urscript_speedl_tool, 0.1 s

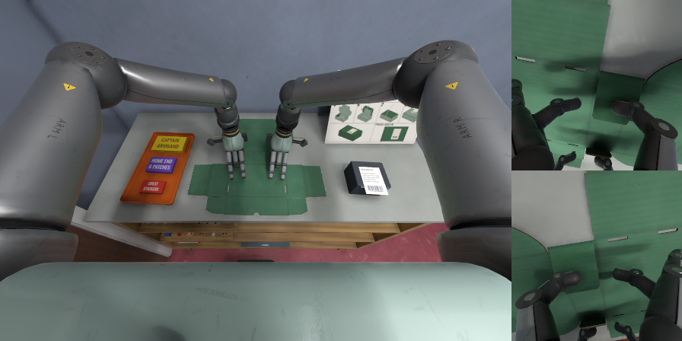R 86 613 449, -9 99 -9, -7 -9 -99, 41, tips 0 -30 129, 23 102 130, 0 29 131, -23 102 130. L -75 613 453, 9 99 -9, -6 10 99, 41, tips 0 30 128, 23 -102 129, 0 -29 130, -23 -103 129. Base. Head 0 57. Camera 1465, 0 84 54, 100 0 0

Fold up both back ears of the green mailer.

speedl(in_tool([-0.025, -0.006, 0.054, 0.01, -0.21, -0.13]), a=5) # right
rq_move(171) # right
set_thumb([0.000, 0.000, 0.000]) # right
set_index([0.000, 0.000, 0.000]) # right
set_middle([0.000, 0.000, 0.000]) # right
set_ring([0.000, 0.000, 0.000]) # right
speedl(in_tool([-0.024, 0.006, 0.051, 0.00, -0.20, 0.18]), a=5) # left
rq_move(169) # left
set_thumb([0.000, 0.011, -0.003]) # left
set_index([0.000, 0.000, 0.000]) # left
set_middle([0.000, 0.000, 0.000]) # left
set_ring([0.000, 0.000, 0.000]) # left
set_base([0.000, 0.000, 0.00])
set_head([0.00, 0.00])
